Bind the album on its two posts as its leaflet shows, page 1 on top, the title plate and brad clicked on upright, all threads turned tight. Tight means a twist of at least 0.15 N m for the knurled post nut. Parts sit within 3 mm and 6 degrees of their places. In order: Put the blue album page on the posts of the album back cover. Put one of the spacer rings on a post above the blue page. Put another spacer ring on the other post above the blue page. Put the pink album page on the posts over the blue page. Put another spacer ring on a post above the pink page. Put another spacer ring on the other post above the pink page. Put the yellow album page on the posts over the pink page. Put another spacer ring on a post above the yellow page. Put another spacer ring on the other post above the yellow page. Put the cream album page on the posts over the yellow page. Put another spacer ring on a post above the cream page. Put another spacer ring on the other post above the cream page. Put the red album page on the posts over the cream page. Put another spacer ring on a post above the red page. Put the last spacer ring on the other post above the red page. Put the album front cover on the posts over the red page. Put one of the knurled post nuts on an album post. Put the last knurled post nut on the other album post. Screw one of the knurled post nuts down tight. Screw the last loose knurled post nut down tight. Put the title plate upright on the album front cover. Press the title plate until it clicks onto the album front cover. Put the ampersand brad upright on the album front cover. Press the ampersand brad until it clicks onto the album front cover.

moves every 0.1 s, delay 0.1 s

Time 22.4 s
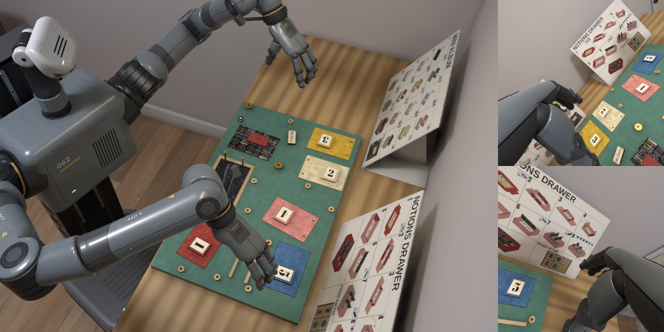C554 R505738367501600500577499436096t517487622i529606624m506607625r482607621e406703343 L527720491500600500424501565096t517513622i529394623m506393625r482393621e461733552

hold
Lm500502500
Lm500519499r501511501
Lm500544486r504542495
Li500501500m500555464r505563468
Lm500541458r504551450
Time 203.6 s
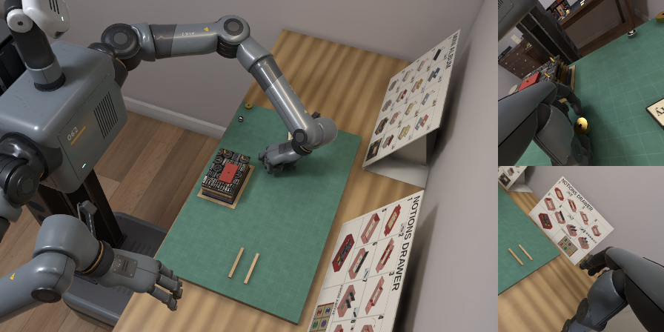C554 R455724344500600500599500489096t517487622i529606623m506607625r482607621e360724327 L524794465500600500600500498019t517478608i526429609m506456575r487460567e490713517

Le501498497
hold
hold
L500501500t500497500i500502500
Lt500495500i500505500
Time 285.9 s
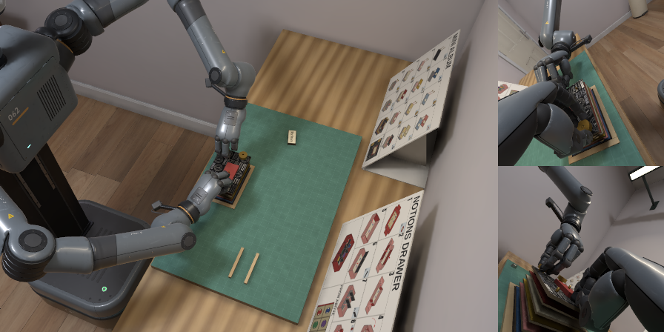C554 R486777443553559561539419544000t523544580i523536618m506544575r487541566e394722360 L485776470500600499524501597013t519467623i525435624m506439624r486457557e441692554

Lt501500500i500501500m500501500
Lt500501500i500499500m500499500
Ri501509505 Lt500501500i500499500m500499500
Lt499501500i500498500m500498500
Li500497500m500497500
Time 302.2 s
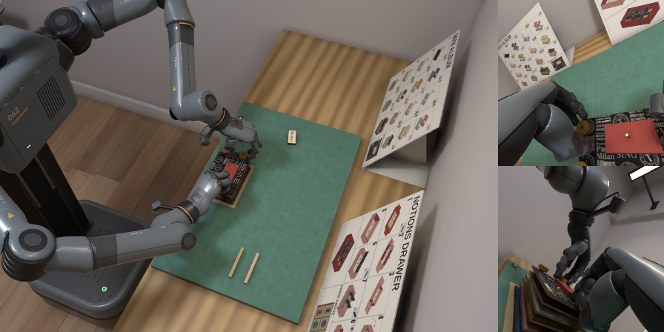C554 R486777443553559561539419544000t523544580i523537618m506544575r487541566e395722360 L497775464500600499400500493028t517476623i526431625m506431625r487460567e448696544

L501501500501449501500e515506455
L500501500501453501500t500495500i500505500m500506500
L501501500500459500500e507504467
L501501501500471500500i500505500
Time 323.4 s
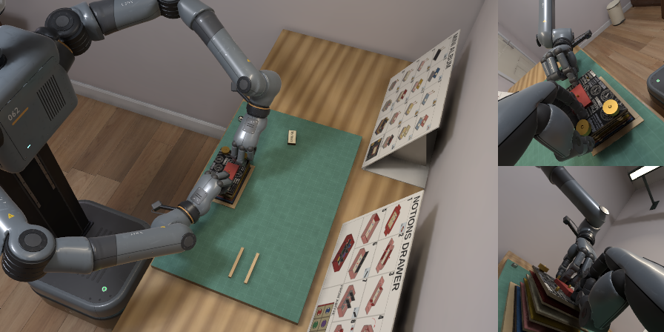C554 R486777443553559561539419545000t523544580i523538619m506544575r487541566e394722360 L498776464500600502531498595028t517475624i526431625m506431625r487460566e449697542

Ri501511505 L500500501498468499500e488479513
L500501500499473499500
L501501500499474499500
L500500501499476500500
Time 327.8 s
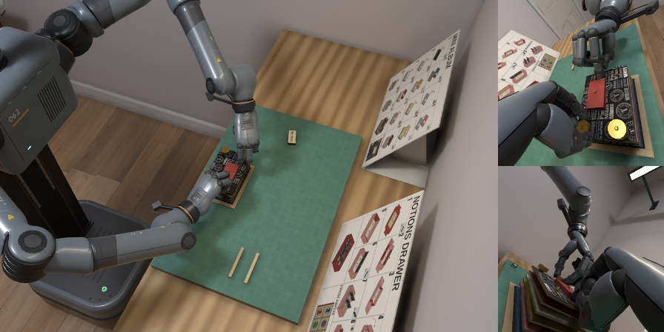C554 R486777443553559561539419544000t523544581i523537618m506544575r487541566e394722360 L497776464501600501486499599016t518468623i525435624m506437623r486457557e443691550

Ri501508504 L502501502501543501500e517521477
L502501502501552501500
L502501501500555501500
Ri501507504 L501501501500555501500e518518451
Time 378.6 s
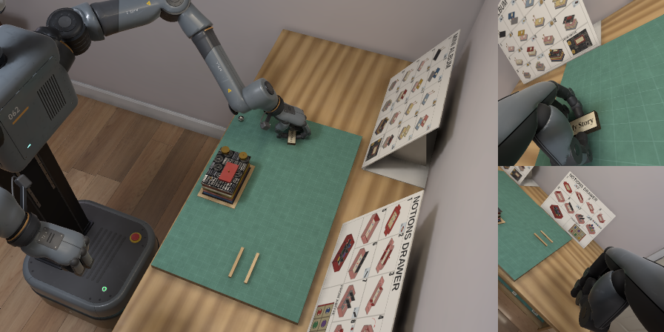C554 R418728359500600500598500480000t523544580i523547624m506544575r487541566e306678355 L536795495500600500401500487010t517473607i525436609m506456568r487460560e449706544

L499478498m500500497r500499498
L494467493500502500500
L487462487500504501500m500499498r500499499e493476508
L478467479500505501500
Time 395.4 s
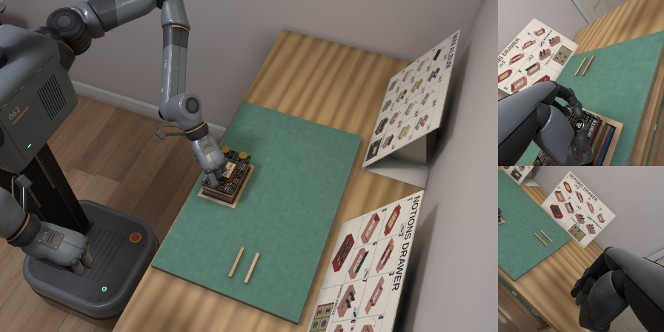C554 R418728359500600500598500480000t523544580i523547624m506544575r487541566e306678355 L476780446511599498444507583011t517473607i525436609m506455563r486457556e445700550

L500495500m500499507r500501505
L500491500t500498500i500503500m500500509r500501508
L500490502t500499500i500501500r500501506
L501491503t500497499i500503499m500501503r500501503
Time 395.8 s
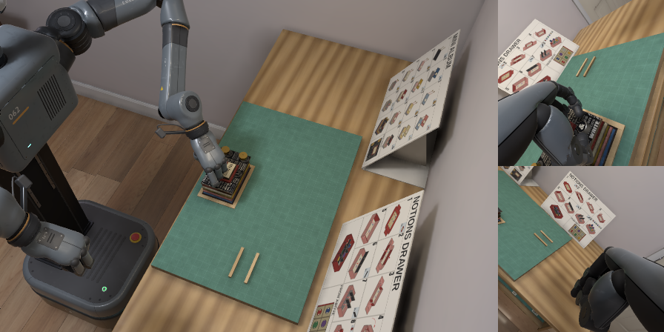C554 R418728359500600500598500480000t523544580i523547624m506544575r487541566e306678355 L476778446511599498444507583012t517474607i526434609m506455571r487459563e444699551

L501494503t500496500i500504500m500500501r500500501
Lm500500501
L500500500t500497501i500504501r500500501
Lt500498500i500505500
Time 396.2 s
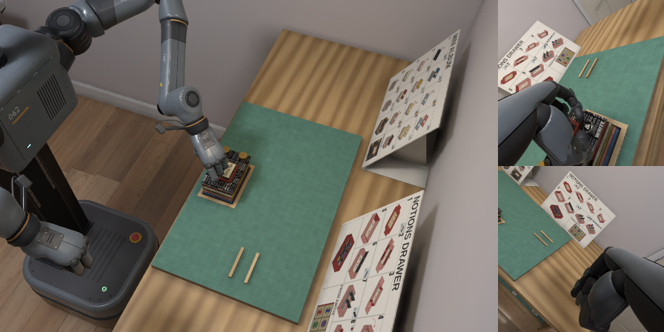C554 R418728359500600500598500480000t523544580i523547624m506544575r487541566e306678355 L476775447511599498444507583006t517470607i525439609m506456574r487460566e443697552

Lt500498500i500505500
Lt500497500i500505500
Lt500497500i500505500
Lt500496500i500505500
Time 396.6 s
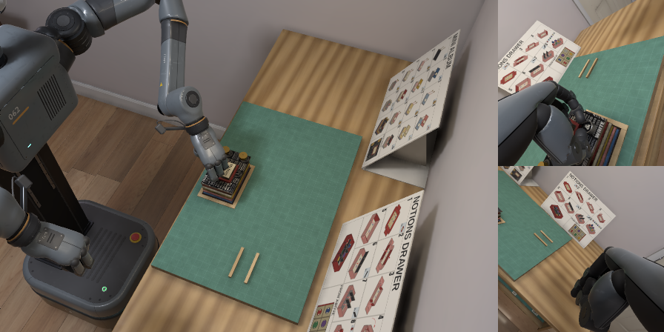C554 R418728359500600500598500480000t523544580i523547624m506544575r487541566e306678355 L476775447511599498444507583001t518468608i525445609m506456575r487460567e443697552

Lt500496500
L500502500t500496500
L500504500t500496500
L500505500t500496500
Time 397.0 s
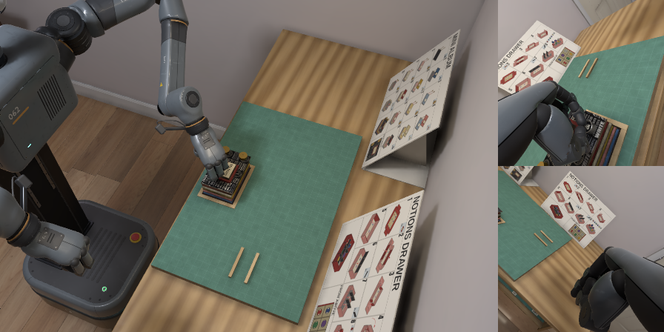C554 R418728359500600500598500480000t523544580i523547624m506544575r487541566e306678355 L476776447511599498444507583000t518463608i524449609m506456575r487460567e444697552

L500504500t500498500
L500504500t500498498i500503498m500500499r500500499
L500504500t501497498i500504498m500500497r500500497
L500506500t501495497i500506496e501500500
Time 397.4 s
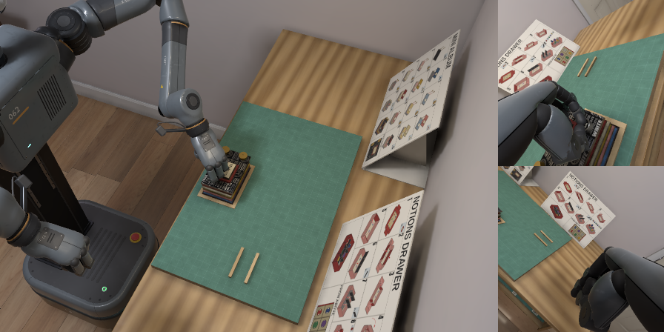C554 R418728359500600500598500480000t523544580i523547624m506544575r487541566e306678355 L476777447511599498444508583000t517461608i524449609m506456575r487460567e444699552

L500507501m500500497r500500497e501501498
L500509501t501495498m500500497r500500497e501503500
L500510501m500500497r500500497
L500510501m500500497r500500497
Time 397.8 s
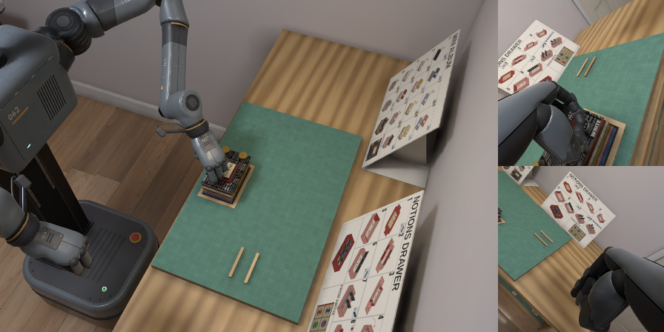C554 R417728359500600500598500480000t523544580i523547624m506544575r487541566e306679355 L476778446511599498444508583000t517460606i524451607m506456571r487460563e444699551

Lm500500497r500500497
Lm500500497
L500510502m500500497r500499498
Lm500500497r500499498
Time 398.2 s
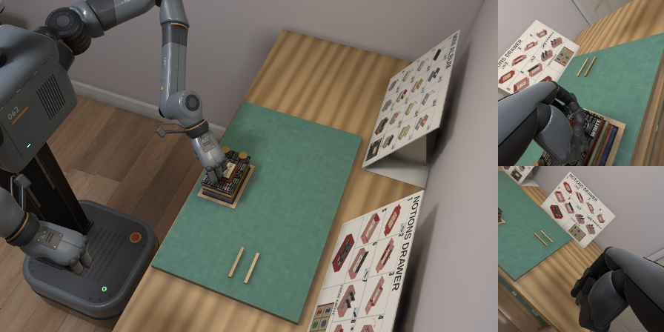C554 R417728359500600500598500480000t523544580i523547624m506544575r487541566e306679355 L476778446511599497444508583000t517460605i524451607m506456567r487460559e444699551

L500508502
L500504502m500499498r500499499
L500496501t501499502i500501501m500499500r500499500
L500485501500501500500t500512506i501487506m500500505r500501504
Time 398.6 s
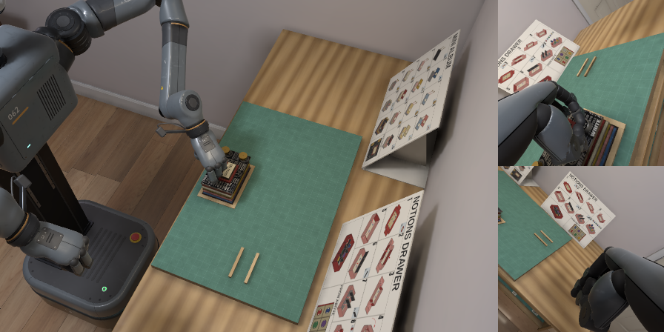C554 R417728359500600500598500480000t523544580i523547624m506544575r487541566e306679355 L476778446511599498444508583000t517460606i524450607m506456564r487458557e444699551

L502471502500502500500t500522507i502472507m500502508r500502508
L505461506500504502500t500527506i502470506m500500506r500501508
L513460514500506503500i502480502m500500506r500500506
L522467524501506503500t500511500
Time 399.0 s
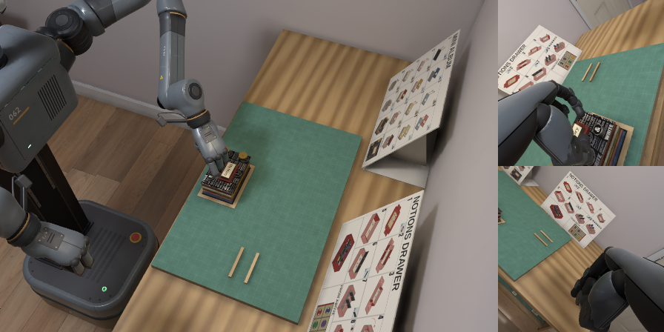C554 R418728359500600500598500480000t523544580i523547624m506544575r487541566e306679355 L477767448509600498447507585022t517480613i526426615m506457571r487460564e441691554

L529475531501506503500m500500503
L531481534501507503500e486484509
L532484536501507503500
L532484536502507503500
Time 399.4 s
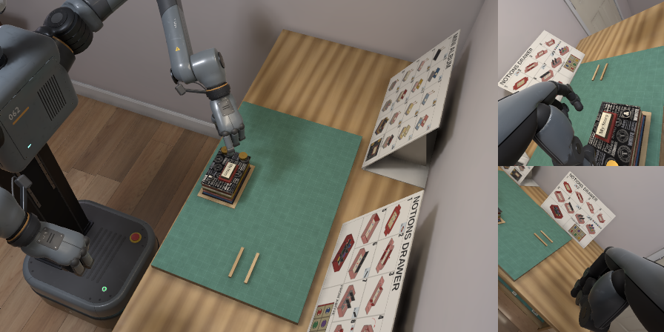C554 R418728359500600500598500480000t523544580i523547624m506544575r487541566e306679355 L489756460505600498455504589037t517490613i527418615m506456574r487459567e434683559

L530485535502506503500
L528486532501506503500
L524489528501506502500
L518491521501505501500
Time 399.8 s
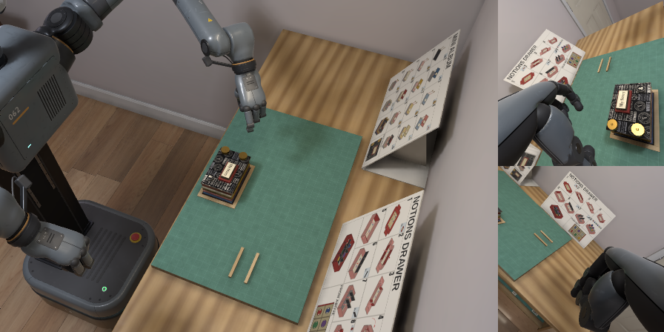C554 R418728359500600500598500480000t523544580i523547624m506544575r487541566e306679355 L502749476501600499464501593037t517490613i527418615m506456575r487459567e432682560

L510494512
L504498504
L501500501
hold
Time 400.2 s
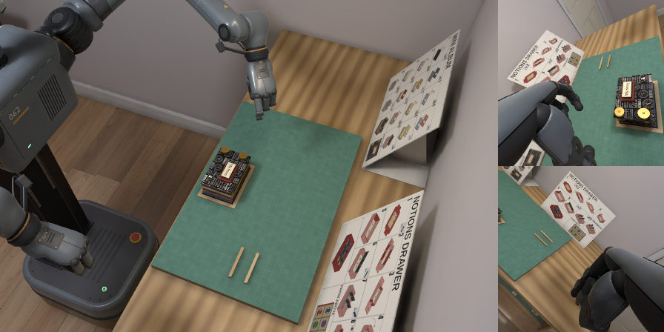C554 R418728359500600500598500480000t523544580i523547624m506544575r487541566e306679355 L508746482500600500468500595037t517490613i527418615m506456575r487459567e433683559

hold
hold
hold
hold
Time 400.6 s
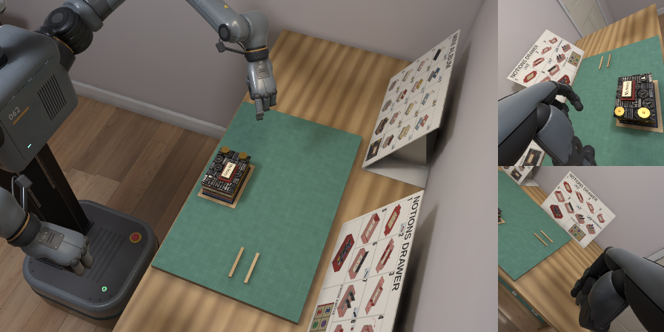C554 R418728359500600500598500480000t523544580i523547624m506544575r487541566e306679355 L508746482500600500468500595037t517490613i527418615m506456575r487459567e433683559

hold
hold
hold
hold
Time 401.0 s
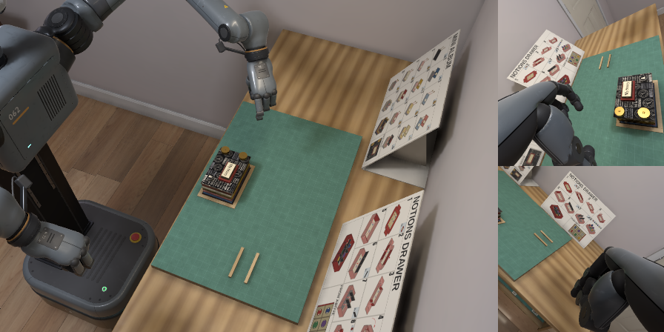C554 R418728359500600500598500480000t523544580i523547624m506544575r487541566e306679355 L508746482500600500468500595037t517490613i527418615m506456575r487459567e433683559

done
